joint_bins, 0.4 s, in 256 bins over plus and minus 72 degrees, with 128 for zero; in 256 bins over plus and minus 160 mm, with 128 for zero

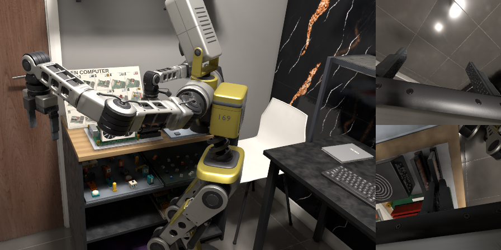R joints 72 57 -79 131 80 -94 30, 325 -193 105, 0 0 -100, -68 74 0, 6. L joints 122 68 -102 81 -81 109 -98, 432 444 307, 0 0 -100, -92 38 0, 110. Torso joints 380. Base. Camera -225 1271 798, 22 -88 -41, -96 -27 7

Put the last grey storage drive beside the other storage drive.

125 128 126 127 124 130 127 0 128 128 128 128 128 128 128 255 128 128 128 128
